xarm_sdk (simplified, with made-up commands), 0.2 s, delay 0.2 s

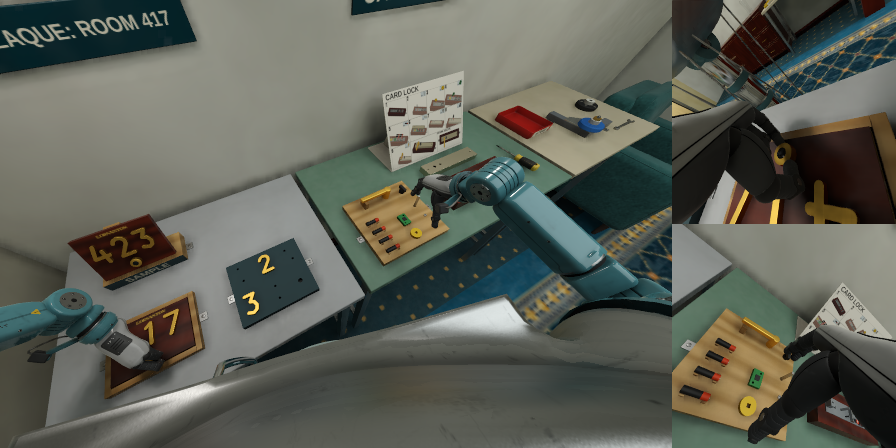R 413 -355 189, 0 0 -100, 100 0 0, 96, tips 15 -12 123, 21 106 124, 4 106 125. L 253 415 21, 0 0 -100, 67 75 0, 14, tips 18 -26 107, 17 -66 108, 7 -45 63. Base. Camera 93 -18 677, 55 -14 -82, -25 -97 0
right.set_servo_cartesian([412.7, -355.3, 189.2, -180.0, 0.1, 90.0])
right.set_gripper_position(850)
right.move_thumb(15.0, -12.0, 123.1)
right.move_index(21.2, 105.6, 124.3)
right.move_middle(4.0, 106.3, 125.3)
left.set_servo_cartesian([253.5, 414.9, 20.6, 179.9, -0.2, 138.2])
left.set_gripper_position(124)
left.move_thumb(17.8, -26.3, 107.1)
left.move_index(17.3, -65.9, 108.0)
left.move_middle(6.7, -44.7, 63.1)
base.move(0.0, 0.0, 0.0)

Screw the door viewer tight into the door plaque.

right.set_servo_cartesian([412.5, -355.2, 189.1, -180.0, 0.0, 90.0])
left.set_servo_cartesian([254.4, 413.8, 19.8, 180.3, -0.1, 187.3])
left.set_gripper_position(185)
left.move_thumb(16.3, -22.2, 107.1)
left.move_index(16.9, -69.7, 108.0)
left.move_middle(6.6, -44.7, 63.5)
base.move(0.1, -0.1, 0.0)
